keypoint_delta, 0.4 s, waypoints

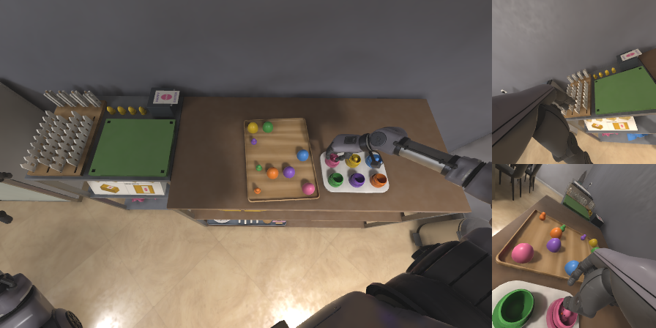R 358 764 345, 0 100 0, -94 0 35, 9, tips 15 29 125, 22 63 126, 5 43 74, -11 40 66, -27 38 59. L -583 485 114, 0 100 0, 49 0 -87, 96, tips 15 12 123, 26 -105 124, 5 -106 125, -16 -106 122, -40 -102 103. Camera 851, 0 92 38, 100 0 0

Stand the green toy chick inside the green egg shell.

R344500492504501500496501503t500500500i500501500m500500500r500500499l500500500 L500500500
